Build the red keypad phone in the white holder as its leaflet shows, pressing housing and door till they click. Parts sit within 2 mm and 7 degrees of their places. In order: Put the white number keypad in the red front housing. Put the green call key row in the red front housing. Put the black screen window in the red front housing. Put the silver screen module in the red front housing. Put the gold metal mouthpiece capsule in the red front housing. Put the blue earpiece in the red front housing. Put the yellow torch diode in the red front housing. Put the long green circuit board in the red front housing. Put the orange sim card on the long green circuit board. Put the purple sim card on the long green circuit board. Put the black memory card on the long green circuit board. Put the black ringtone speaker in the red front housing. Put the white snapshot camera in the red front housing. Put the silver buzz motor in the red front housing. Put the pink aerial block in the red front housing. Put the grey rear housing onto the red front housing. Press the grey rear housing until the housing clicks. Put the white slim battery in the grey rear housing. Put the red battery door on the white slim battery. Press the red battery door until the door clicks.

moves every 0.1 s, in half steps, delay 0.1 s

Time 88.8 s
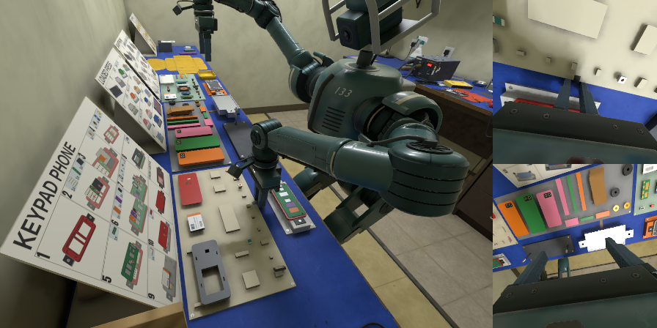C536 R464555484500600501469499595110e521521530 L516622368500600501465499594016e561550311

L500500500500500500497
hold
L500500500500500500497
hold
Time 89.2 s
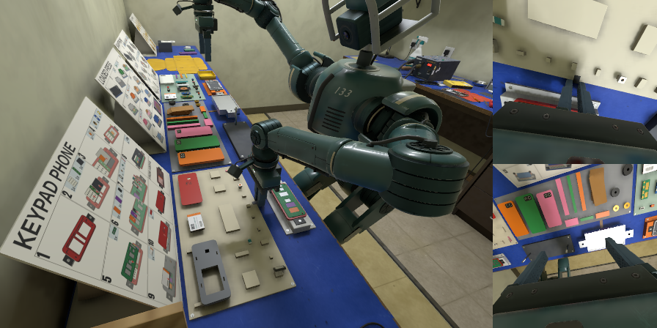C536 R464555484500600501469499595110e521521530 L516622368500600501465499594010e561550311

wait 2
L500488500e501488504
L504476499
L523462498500502500500
L545454495
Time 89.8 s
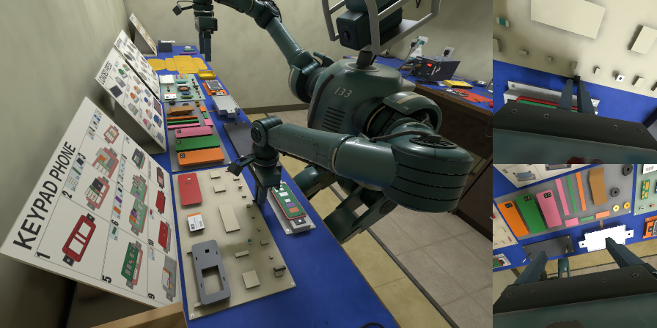C536 R464555484500600501469499595110e521522530 L517620368500600501465499594010e562548311

L570468495500502500500
L583490493500502500500
L576500493499502498500
L558502496499502498500e540506484
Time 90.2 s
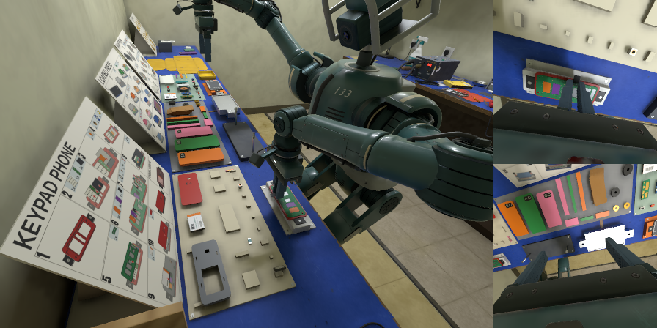C536 R464555484500600501469499595110e521522530 L530613367500600501467499594010e573547306

L530508498e521500492
L512516499
hold
hold
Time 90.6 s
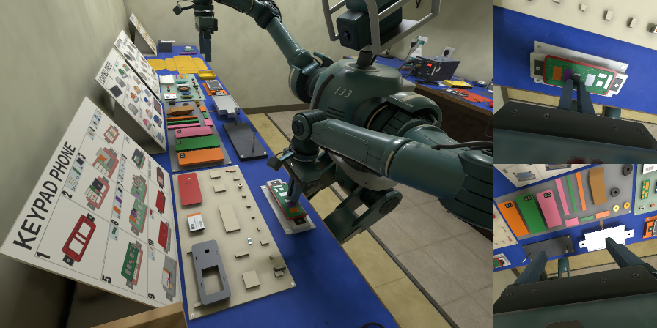C536 R464555484500600501469499595110e521522530 L538615366500600501468499595010e578548304

hold
hold
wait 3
L500500500500500500505
hold
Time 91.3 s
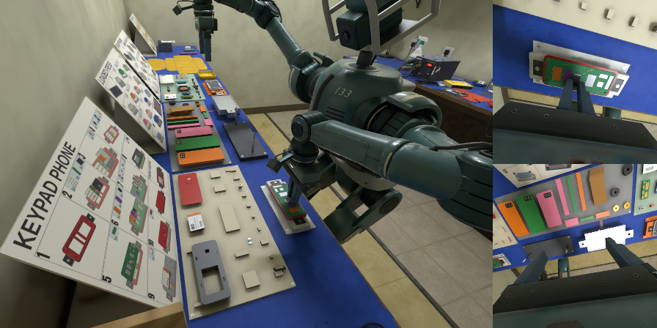C536 R464555484500600501469499595110e521522530 L538616366500600501468499595010e578548304

hold
hold
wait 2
L495492482500484500500
L491484463500466500500
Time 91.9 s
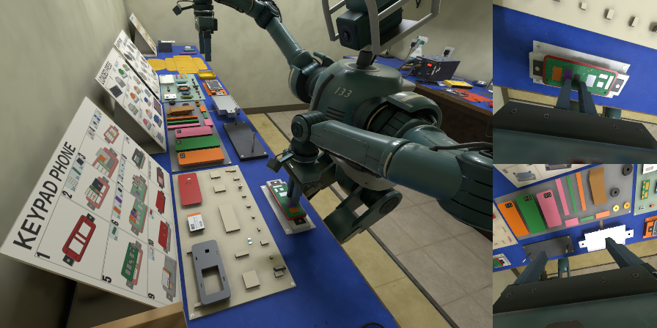C536 R464555484500600501469499595110e521522530 L538615366500600501467499594015e578548304

L486486446500452500500
L483494434500442500515
L481502428500434500500
L481504428500434500500e539514492
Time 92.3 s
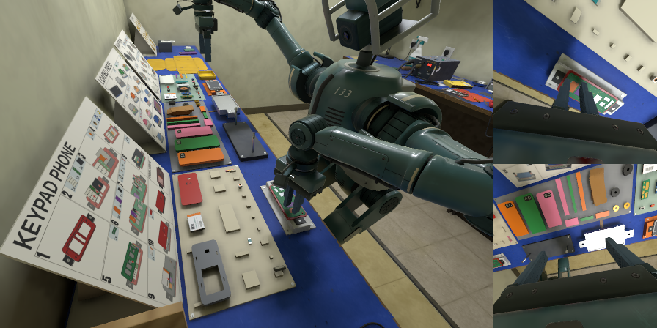C536 R464555484500600501469499595110e521522530 L535613353500600502433499574023e587551301

L482502429500436500500e534508496
L481500428498436501500
L481504428498434501500
L482510429500434500500
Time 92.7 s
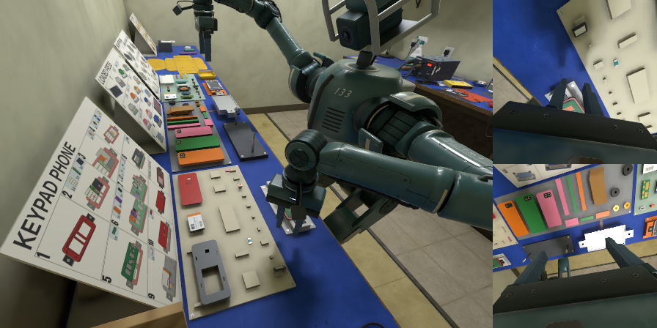C536 R464555484500600501469499595110e521522530 L530614338499600502406499534030e595554300

L482512429500436500500
L482510432499438498500
L483510441499446498500
L488508455498460501500
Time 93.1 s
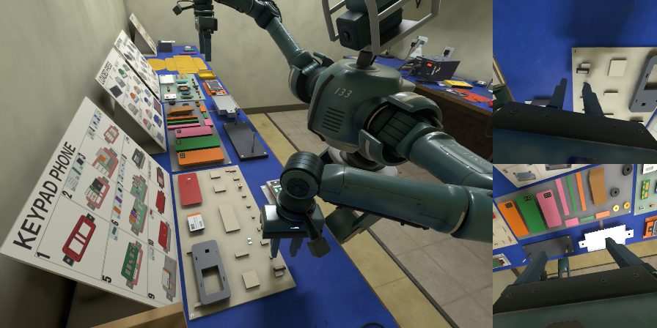C536 R464555484500600501469499595110e521522530 L527616324500600502400500491030e597557299

L493504476498478501500
L498502494
hold
hold
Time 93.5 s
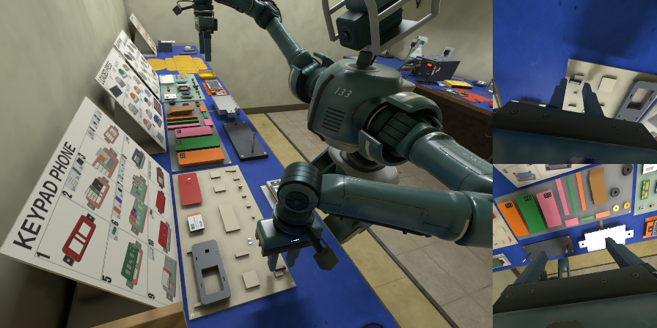C536 R464555484500600501469499595110e521522530 L525617318499600502404500472030e597557299

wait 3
L500506500
L500514500
L500514500
L499508498
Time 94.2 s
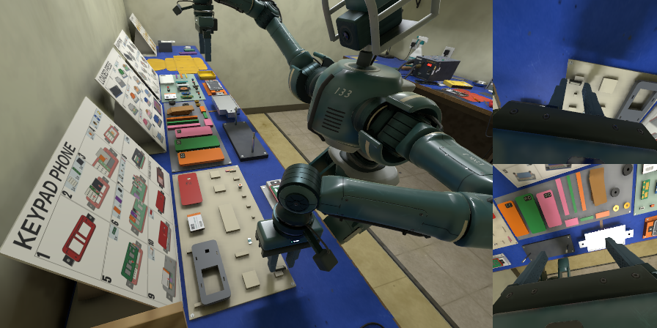C536 R464555484500600501469499595110e521522530 L525619318499600501404500472030e597558299

L500504500
hold
hold
L500500500500500500497
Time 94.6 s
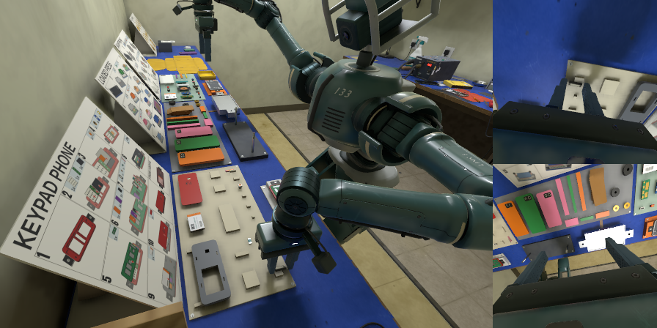C536 R464555484500600501469499595110e521522530 L525620318499600501404500473030e597558299

L500500500500500500496
hold
L500500500500500500497
hold
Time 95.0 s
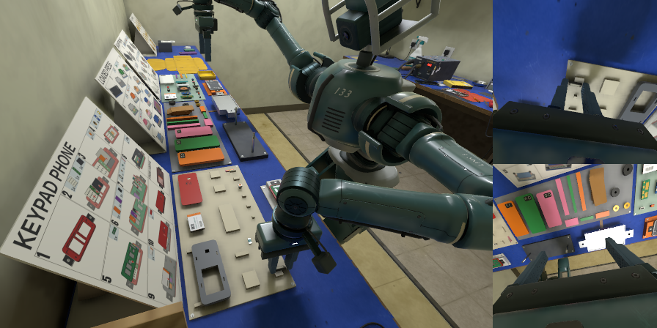C536 R464555484500600501469499595110e521522530 L525620318499600501404500472026e597558299

hold
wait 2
L498498504516500506500e514502500
L497498510531500510500
L497500510537500511500
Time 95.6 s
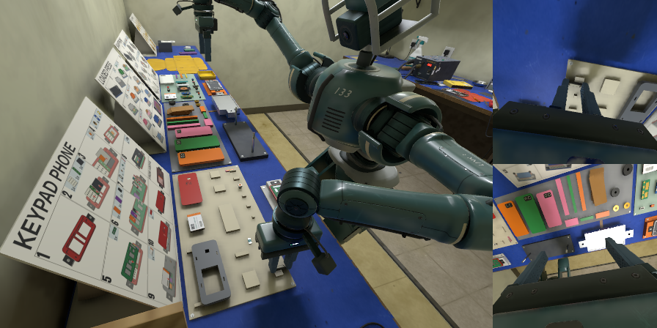C536 R464555484500600501469499595110e521522530 L525620319498600506404500473024e598558299

L499502508537500511500
L498502504538500512500
L498504501534500510500
L500504500522500507500
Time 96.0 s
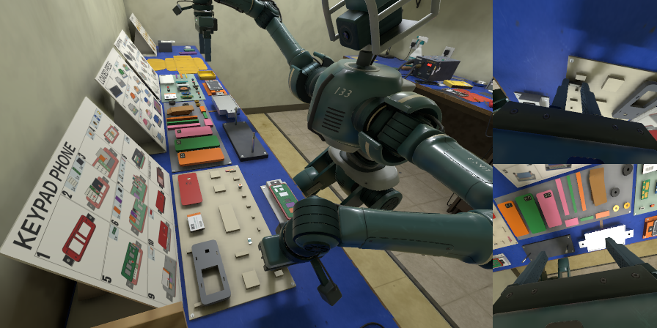C536 R464555484500600501469499595110e521522530 L524620320490594533404500472024e604562299

L500500500507500503506
hold
hold
hold
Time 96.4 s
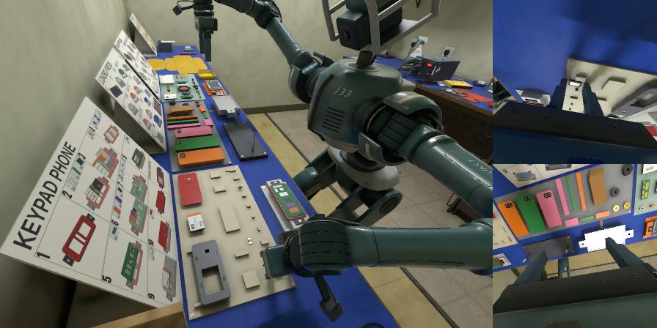C536 R464555484500600501469499595110e521522530 L524620320487590542404499472030e605563299

hold
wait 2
L500494500
L500488500497500500500
L500488500485500496500
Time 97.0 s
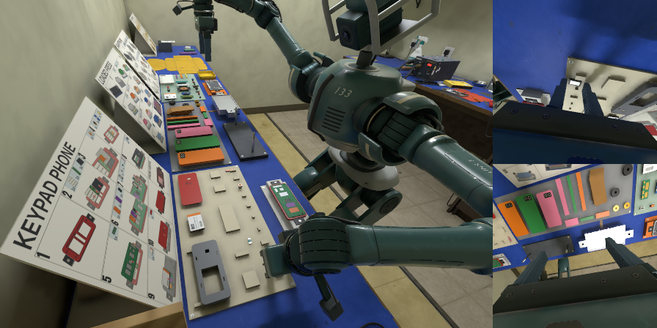C536 R464555484500600501469499595110e521522530 L524619320487590541404499472030e605563299

L502492499471500491500
L500496497465500488500
L500500497463500489500e474476501
L500504500463500489500
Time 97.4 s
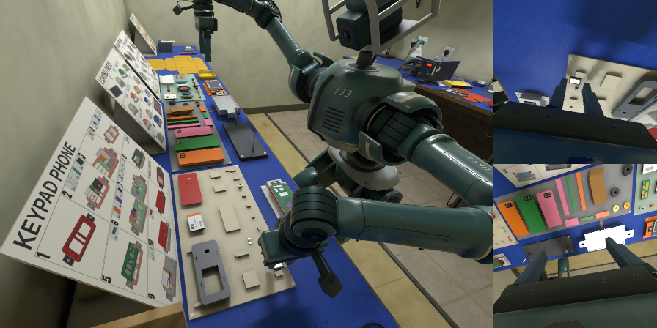C536 R464555484500600501469499595110e521522530 L524618320492597525404500472030e602561299

L500502497466500490500
L500502497478500493500
L500500500
hold
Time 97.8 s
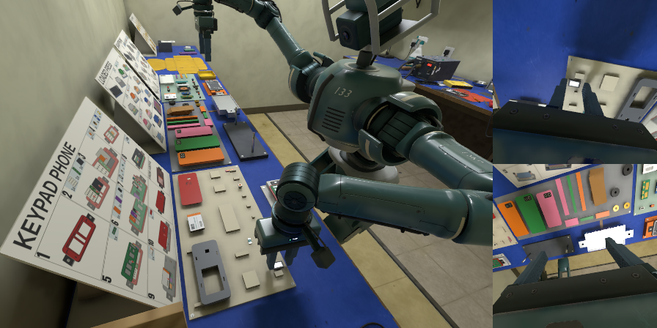C536 R464555484500600501469499595110e521522530 L524618320499600501404499473030e597556299

hold
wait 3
L500510503
L499518506
L498516504
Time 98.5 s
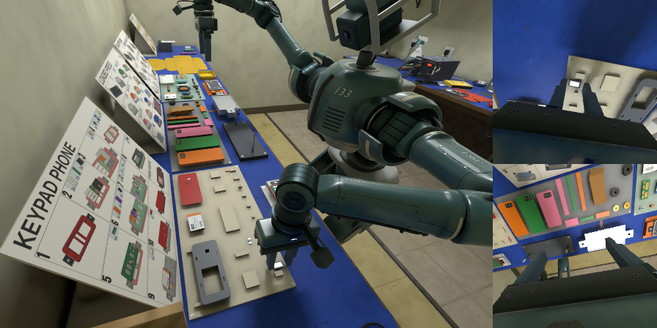C536 R464555484500600501469499595110e521522530 L524619320499600502404499473030e596557299

L500510500
hold
L500502500
L500500500500500500497
